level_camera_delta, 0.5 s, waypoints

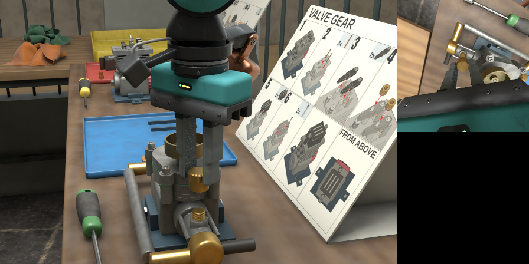R 1 248 546, 0 100 0, -77 0 64, 24. Camera 373, 0 35 94, 100 0 0

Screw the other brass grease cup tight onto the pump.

R500524501500499500476
